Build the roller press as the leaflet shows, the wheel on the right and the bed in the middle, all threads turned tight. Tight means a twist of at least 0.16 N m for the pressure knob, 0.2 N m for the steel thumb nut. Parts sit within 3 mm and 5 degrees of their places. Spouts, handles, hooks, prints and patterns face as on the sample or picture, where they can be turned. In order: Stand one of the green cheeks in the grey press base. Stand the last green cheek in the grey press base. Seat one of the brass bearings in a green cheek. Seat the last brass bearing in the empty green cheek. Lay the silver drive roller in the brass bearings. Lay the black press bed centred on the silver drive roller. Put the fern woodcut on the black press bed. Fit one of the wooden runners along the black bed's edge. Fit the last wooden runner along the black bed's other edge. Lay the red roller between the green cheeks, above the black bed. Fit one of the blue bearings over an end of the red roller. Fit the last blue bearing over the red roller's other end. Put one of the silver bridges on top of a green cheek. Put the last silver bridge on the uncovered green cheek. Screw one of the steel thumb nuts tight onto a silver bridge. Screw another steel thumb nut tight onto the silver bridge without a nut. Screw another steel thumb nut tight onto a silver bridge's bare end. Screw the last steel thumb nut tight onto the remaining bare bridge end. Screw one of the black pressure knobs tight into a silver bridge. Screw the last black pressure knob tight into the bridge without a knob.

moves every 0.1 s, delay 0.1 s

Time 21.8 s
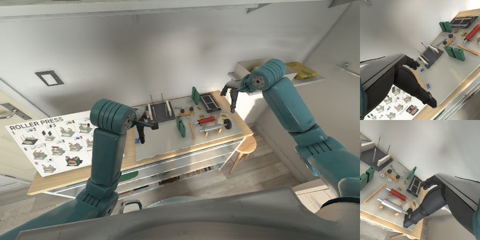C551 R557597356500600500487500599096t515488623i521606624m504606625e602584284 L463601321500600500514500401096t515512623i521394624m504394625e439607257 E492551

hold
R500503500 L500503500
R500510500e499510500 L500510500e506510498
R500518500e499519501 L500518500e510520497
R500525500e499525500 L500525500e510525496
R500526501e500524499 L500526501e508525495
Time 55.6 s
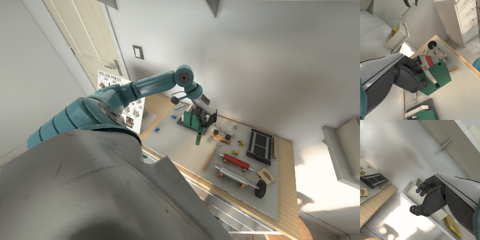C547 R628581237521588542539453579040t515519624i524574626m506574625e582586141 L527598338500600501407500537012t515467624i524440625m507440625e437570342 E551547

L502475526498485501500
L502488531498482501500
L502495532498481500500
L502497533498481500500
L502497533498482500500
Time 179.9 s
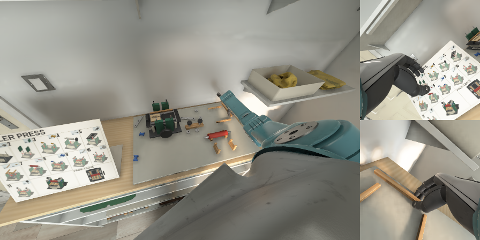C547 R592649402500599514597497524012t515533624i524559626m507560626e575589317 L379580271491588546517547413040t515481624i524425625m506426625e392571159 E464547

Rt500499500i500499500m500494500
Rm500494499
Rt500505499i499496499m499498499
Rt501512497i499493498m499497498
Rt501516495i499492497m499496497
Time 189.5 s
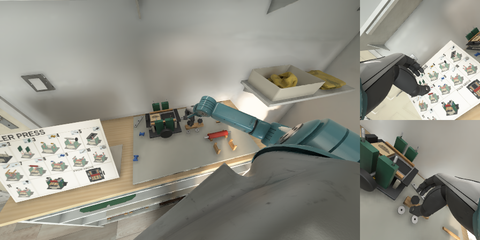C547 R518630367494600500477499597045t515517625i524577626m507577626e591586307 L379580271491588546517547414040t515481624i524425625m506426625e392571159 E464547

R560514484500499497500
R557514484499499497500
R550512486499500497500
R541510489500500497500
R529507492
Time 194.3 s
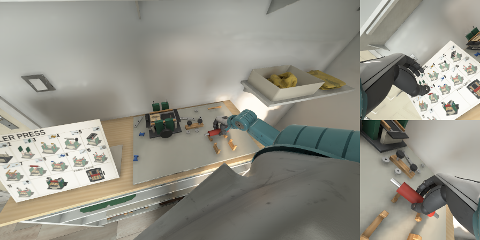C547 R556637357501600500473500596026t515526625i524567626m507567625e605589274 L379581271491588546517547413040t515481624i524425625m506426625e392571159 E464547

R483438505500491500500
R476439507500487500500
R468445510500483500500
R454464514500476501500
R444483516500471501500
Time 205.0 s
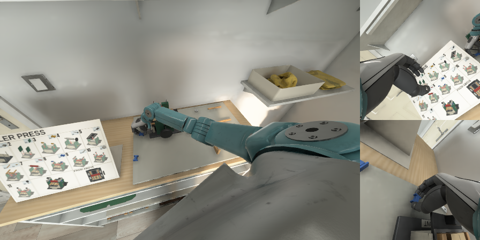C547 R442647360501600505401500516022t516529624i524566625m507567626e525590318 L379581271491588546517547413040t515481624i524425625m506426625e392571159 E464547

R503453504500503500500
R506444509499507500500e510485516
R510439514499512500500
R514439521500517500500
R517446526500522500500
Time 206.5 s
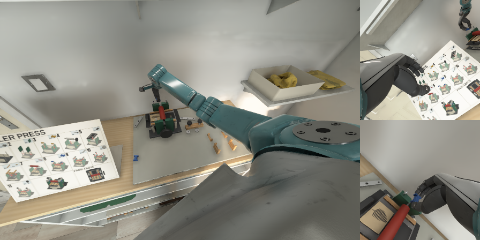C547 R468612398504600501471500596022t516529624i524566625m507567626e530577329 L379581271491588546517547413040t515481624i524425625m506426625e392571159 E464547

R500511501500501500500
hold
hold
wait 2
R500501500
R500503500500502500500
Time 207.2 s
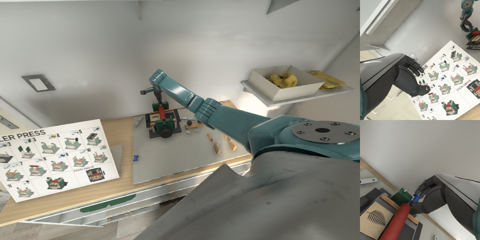C547 R469617399505600501476500597022t516529624i524566625m507567626e529578328 L379581271491588546517547413040t515481624i524425625m506426625e392571159 E464547

R500504500500503500500
R499505500
R499505500500501500500
R500505500
R500505500
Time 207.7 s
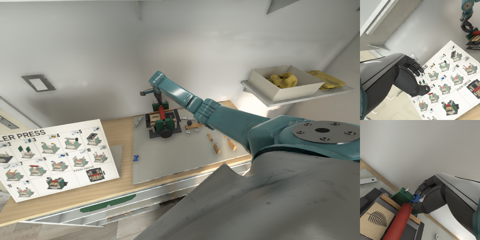C547 R469619400505600501479500598022t516529624i524566625m507567625e528578328 L379581271491588546517547413040t515481624i524425625m506426625e392571159 E464547

R500505500
R500504499
R500504499
R500504500
hold
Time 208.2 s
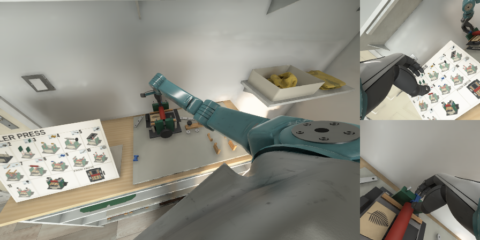C547 R469622399505600501479500598022t516529624i524566625m507567626e528579327 L379581271491588546517547413040t515481624i524425625m506426625e392571159 E464547

R500500500
hold
hold
hold
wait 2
Rt501512497i499494499m500493498
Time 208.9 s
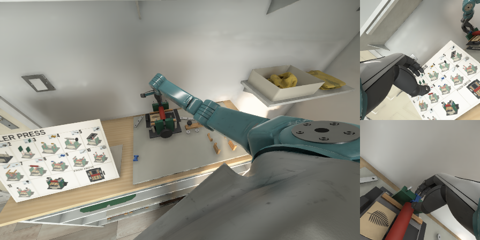C547 R469622399505600501479500598022t516529624i524566625m507567626e528579327 L379581271491588546517547413040t515481624i524425625m506426625e392571159 E464547

Rt500504499i500498499m500498499
Rt500499500i500501500m500501500
Rt500499500i500501500m500501500
R500498500t500498500i500502500m500502500
R500496500t500498500i500502500m500502500
R500493500t500494500i500505500m500504500
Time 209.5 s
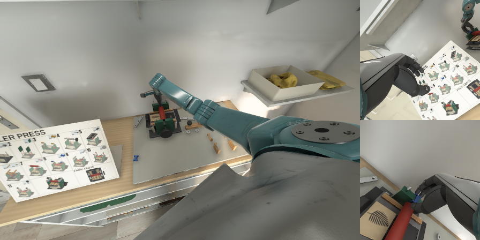C547 R469621399505600501479500598027t516527624i524569625m507569626e528579327 L379581271491588546517547413040t515481624i524425625m506426625e392571159 E464547

R500492500t500495500i500503500m500503500
R500489500
R500487500t499499500
R500488500
R501491500
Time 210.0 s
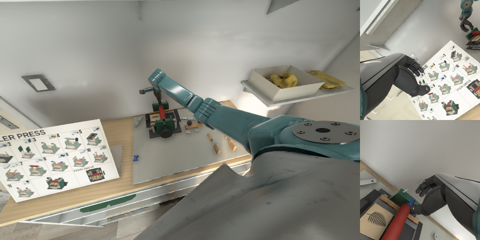C547 R469616399505600501479500598036t515522624i524572625m507572626e528578328 L379581271491588546517547413040t515481624i524425625m506426625e392571159 E464547

Rm500499499
hold
R500500500
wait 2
R500488500t500498500i500502500m500503500
R499478497
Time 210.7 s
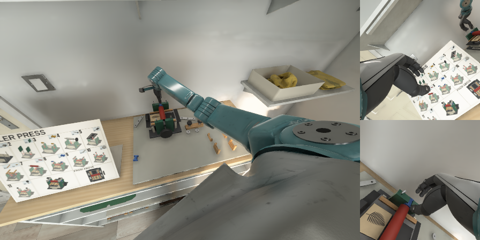C547 R469613399505600501479500598036t515521624i524572625m507572625e528576329 L379581271491588546517547413040t515481624i524425625m506426625e392571159 E464547

R494478484500501501500t500498500
R489489468500502501500
R484506454500503501500
R481521446500503500500
R480529442499503500500
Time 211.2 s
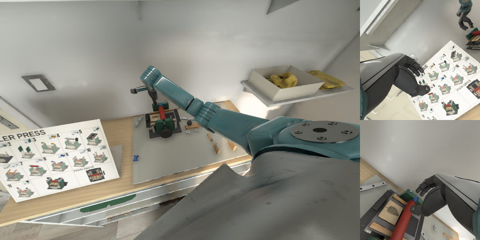C547 R464609385503600501482499598039t515520624i524574625m507574625e528581327 L379581271491588546517547413040t515481624i524425625m506426625e392571159 E464547

R480529442499503501500
R480529442500503501500e494523476
R480530442500503501500
R480530442499504501500
R480529443499504501500
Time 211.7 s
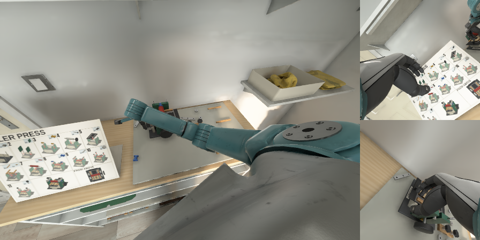C547 R453625354502600501488499599040t515520624i524574625m507574625e525594313 L379581271491588546517547413040t515481624i524425625m506426625e392571159 E464547

R480527445500503501500
R482526448500502501500
R485523455500502501500
R488518464500502501500e490505482
R491513474e493500493
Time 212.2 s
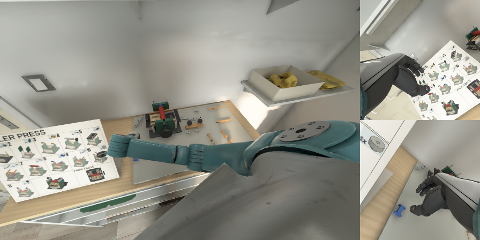C547 R444638327500600501493499600040t515520624i524574625m507574625e519602297 L379581271491588546517547413040t515481624i524425625m506426625e392571159 E464547

R494509484499501500500e495497500
R497504492e497497502
hold
hold
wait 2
R501509501
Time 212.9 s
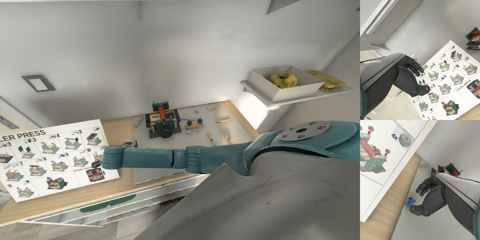C547 R442641321500600500494500600040t515520624i524574625m507574625e516602296 L379581271491588546517547413040t515481624i524425625m506426625e392571159 E464547

R501517501500499500500
R501519500
R500516500
R500509500
R500503500
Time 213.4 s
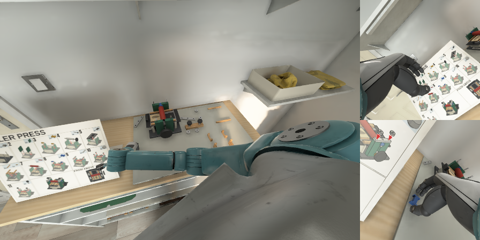C547 R442648321500600500494500600040t515520624i524574625m507574625e517603295 L379581271491588546517547413040t515481624i524425625m506426625e392571159 E464547

hold
hold
Rt500506500i500495500m500496500
hold
Rt500506500i500495500m500496500
Rt500505500i500495500m500496500
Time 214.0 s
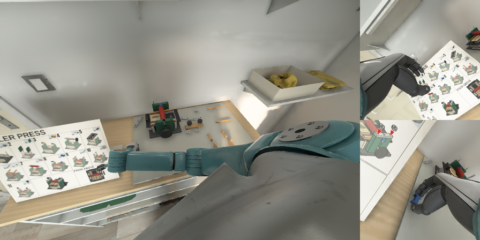C547 R442649321500600500494500600031t515524624i524570625m507571625e518603294 L379581271491588546517547413040t515481624i524425625m506426625e392571159 E464547

Rt500504500i500495500m500496500
Rt500504500i499495500m500496500
Rt500499500i499500500m500495500
Rt501505499i499498500m500499500
Rt501513496i499495498m499497498
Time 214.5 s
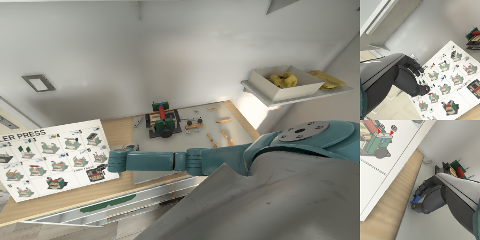C547 R442649321500600500494500600025t515526625i524566626m507566625e518603294 L379581271491588546517547413040t515481624i524425625m506426625e392571159 E464547

Rt502520494i499491497m499495497
Ri499490497m499493497
Rm500492497
hold
hold
R500489501
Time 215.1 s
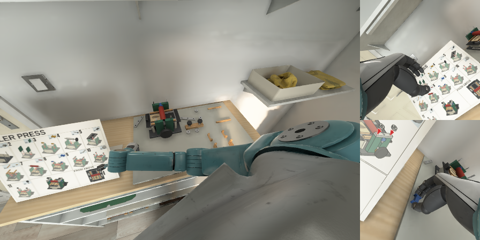C547 R442649321500600500494500600022t515529624i524566625m506567625e518603294 L379581271491588546517547413040t515481624i524425625m506426625e392571159 E464547

R500476503
R500464508
R501455512500499499500
R501446516e493485521
R502441520500498500500e492481524
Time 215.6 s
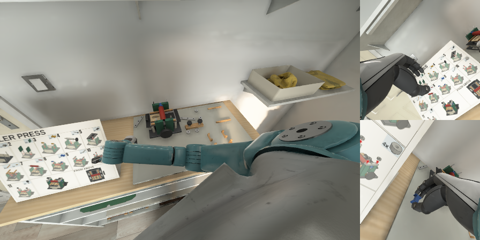C547 R442635324500600500493500600022t515529624i524566625m507567625e516601298 L379581271491588546517547413040t515481624i524425625m506426625e392571159 E464547

R503440525500498500500e492479525
R506445531500497500500e495478526
R515463542500496500500e508483527
R525481552500495500500e525488529
R537494552500494500500e542490533
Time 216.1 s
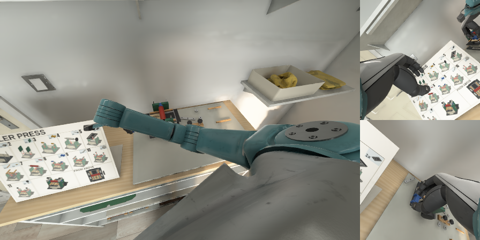C547 R446607339500600500488500599022t515529624i524566625m507567625e515590312 L379581271491588546517547414040t515481624i524425625m506426625e392571159 E464547

R546500545500494500500e552495528
R551507535501495500500
R551513524501495500500
R543519515500496500500
R533522509500498500500
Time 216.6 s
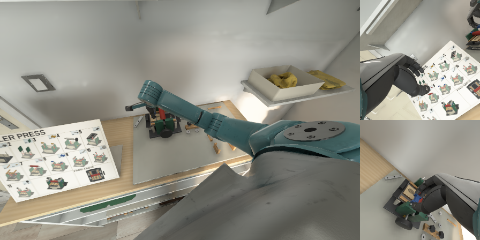C547 R469609360500600501478499598022t515529624i524566625m507567625e541590322 L379581271491588546517547414040t515481624i524425625m506426625e392571159 E464547

R518521504500499500500
R506517502
R501510500
hold
R500500500
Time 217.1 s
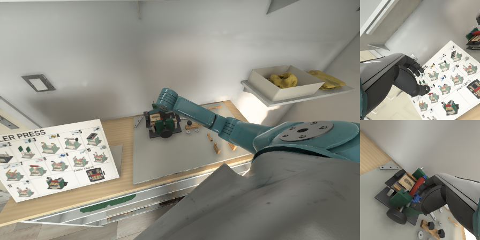C547 R478618363499600501476499597022t515529624i524566625m507567625e552593320 L379581271491588546517547413040t515481624i524425625m506426625e392571159 E464547

Rt501517495
hold
hold
R499501500500501500500
R499503500500502500500
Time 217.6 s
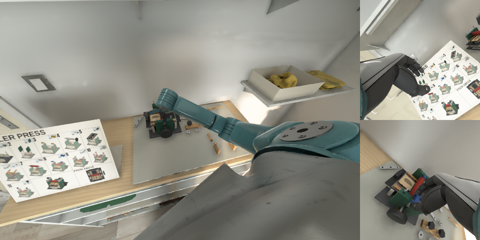C547 R478618363499600501476499597022t514529624i524566625m507567625e552593320 L379581271491588546517547413040t515481624i524425625m506426625e392571159 E464547

R499505500500502501500
R500506500
R500506501
R501506501
R500500500
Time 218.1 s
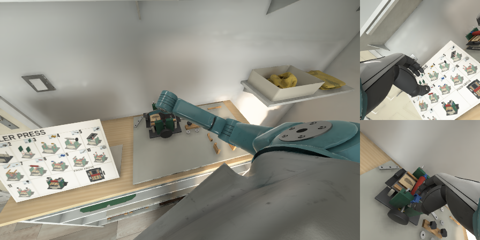C547 R478620363498600501478498598022t514529624i524565625m507567624e552594319 L379581271491588546517547414040t515481624i524425625m506426625e392571160 E464547

hold
hold
hold
hold
R500500500
R500501500
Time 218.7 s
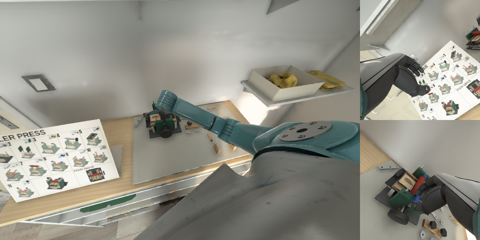C547 R478619363499600501478499598022t514529624i524565625m507567624e552594319 L379581271491588546517547413040t515481624i524425625m506426625e392571159 E464547

R501503500
R501504500
R500506500499500499500
R500505500
R500504500
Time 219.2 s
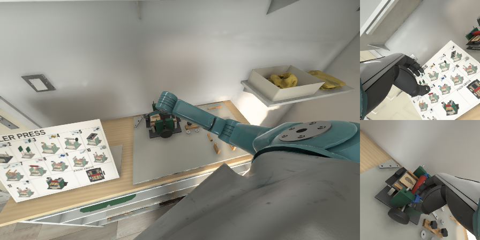C547 R478621363499600500478499598022t514529624i524565625m507567624e552594319 L379581271491588546517547413040t515481624i524425625m506426625e392571159 E464547

R500504500
hold
hold
Rt502514496i499493498m499494498
Rt501505499i500497499m500498499
Rt500499500i500501500m500501500
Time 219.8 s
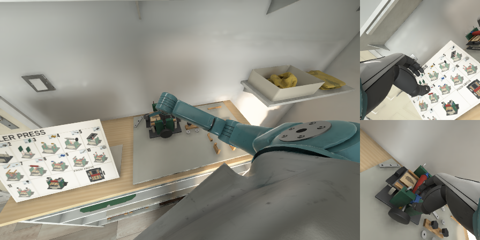C547 R478622363499600500478499598022t514529624i524565625m506567624e552594318 L379581271491588546517547413040t515481624i524425625m506426625e392571159 E464547

R500500500t500499500i500501500
R500499500t500499500i500502500m500502500
R500497500t500498500i500503500m500502500
R500494501t500496500i500504500m500504500
R500491501t500496500m500503500
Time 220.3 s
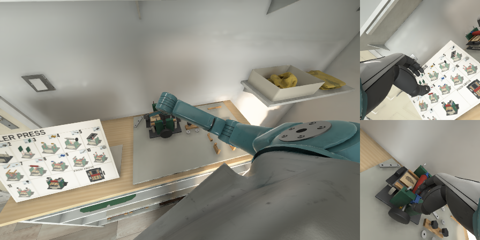C547 R478622363499600500478500598027t514526624i524568625m507569625e552594318 L379581271491588546517547413040t515481624i524425625m506426625e392571159 E464547

R500488500t501497500m500501500
R500487500
R500488500t501499500
R500491500
hold
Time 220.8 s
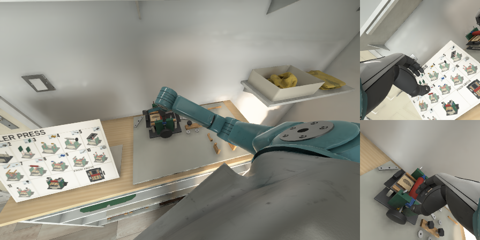C547 R478616363499600500478499598034t515522624i524571625m507571625e551593320 L379581271491588546517547413040t515481624i524425625m506426625e392571159 E464547

R500499500
hold
hold
Rm500501501
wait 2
R506493505500502500500t500502500i500499500m500499500
R512486511500503500500t501507499i499497500m500496499
R520481517500505500500t500502500i500499500m500498499
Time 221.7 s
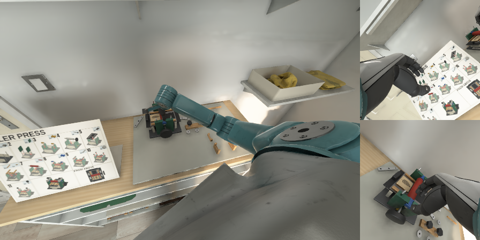C547 R479614364499600500479500598034t515522624i524571625m507572626e551592321 L379581271491588546517547413040t515481624i524425625m506426625e392571159 E464547

R527480522500507500500t501508498i499496499m500495498
R536485530501509500500t500498500i501500500m500500501
R542493536501511499500i500501500
R545505538500512499500t499496501m500501501e525491503
R542516536500511500500
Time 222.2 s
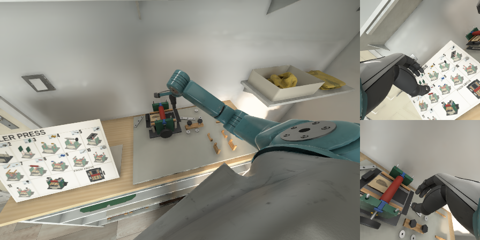C547 R495606377500600501493499600028t516526624i524569625m507569625e558587324 L379581271491588546517547414040t515481624i524425625m506426625e392571159 E464547

R532534527501508500500
R522549518501505500500
R515554512501504500500
R511551509501503500500
R509543507501502500500
